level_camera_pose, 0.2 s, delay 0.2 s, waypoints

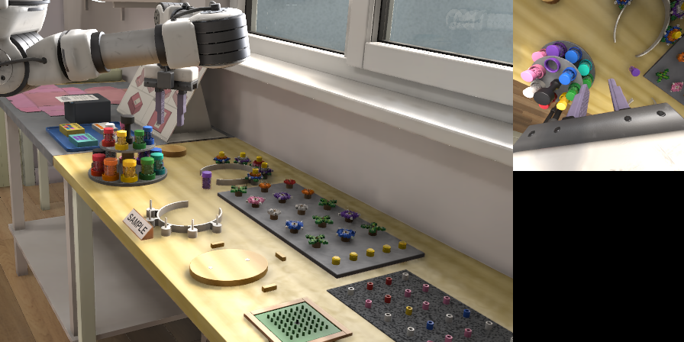R -178 344 1417, -1 100 0, 97 1 -23, 36. Base. Camera 488, 2 31 95, 100 -5 0
R456586604499600500597501477036 B500500500

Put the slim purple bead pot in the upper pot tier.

R474596593499600500598501480036
